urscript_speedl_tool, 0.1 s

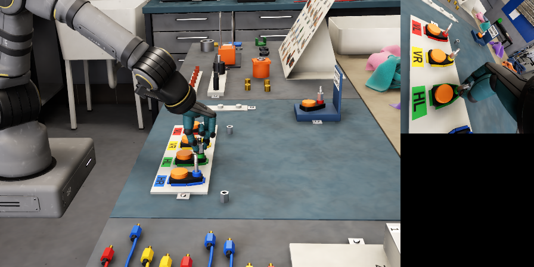R -14 425 1013, 0 100 0, 81 0 58, 3, tips 13 27 104, 15 48 105, 6 37 54. Base. Camera 469, -1 37 93, 100 4 0

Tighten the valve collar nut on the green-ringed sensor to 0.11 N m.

speedl(in_tool([0.007, 0.000, 0.001, 0.06, 0.00, 1.56]), a=5)
rq_move(255)
set_thumb([0.000, 0.000, 0.000])
set_index([0.000, 0.000, 0.000])
set_middle([0.000, 0.000, 0.000])
set_base([0.000, 0.000, 0.00])
